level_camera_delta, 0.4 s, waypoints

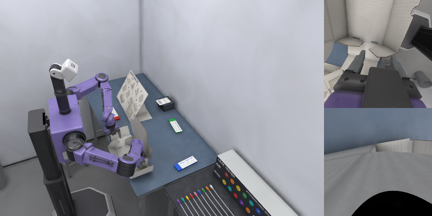R -90 1397 1148, 9 99 5, 45 0 -89, 7. L -287 1313 1320, 12 99 7, -88 14 -46, 72. Base. Camera 2222, 3 61 79, 100 -4 0

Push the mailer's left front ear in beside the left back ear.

R501504500501500500499 L537508520500500500500 B500500500
